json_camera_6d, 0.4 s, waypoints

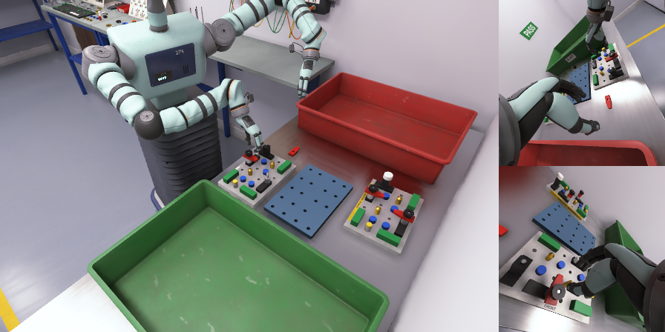R 14 -72 1067, 2 74 67, 59 53 -60, 34, tips 13 16 105, 20 63 105, 5 63 105. L 204 -283 1147, 2 74 67, 22 -66 72, 50, tips 13 -8 104, 20 -70 105, 5 -71 105. Base. Camera 783, -3 -74 -67
{"right": {"position": [0.014, -0.072, 1.067], "rotation": [0.804, -0.410, 0.431, 0.594, 0.530, -0.605], "gripper": 0.034, "thumb": [0.013, 0.016, 0.105], "index": [0.020, 0.063, 0.105], "middle": [0.005, 0.063, 0.105]}, "left": {"position": [0.204, -0.283, 1.147], "rotation": [-0.975, -0.130, 0.180, 0.220, -0.656, 0.721], "gripper": 0.050, "thumb": [0.013, -0.008, 0.104], "index": [0.020, -0.070, 0.105], "middle": [0.005, -0.071, 0.105]}, "base": [0.000, 0.000, 0.000]}

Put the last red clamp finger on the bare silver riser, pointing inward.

{"right": {"position": [0.014, -0.072, 1.067], "rotation": [0.804, -0.411, 0.429, 0.594, 0.530, -0.605], "gripper": 0.034, "thumb": [0.013, 0.016, 0.105], "index": [0.020, 0.062, 0.106], "middle": [0.005, 0.062, 0.105]}, "left": {"position": [0.204, -0.283, 1.148], "rotation": [-0.975, -0.130, 0.180, 0.221, -0.656, 0.721], "gripper": 0.050, "thumb": [0.013, -0.008, 0.104], "index": [0.020, -0.071, 0.105], "middle": [0.005, -0.071, 0.105]}, "base": [0.046, 0.053, 0.190]}
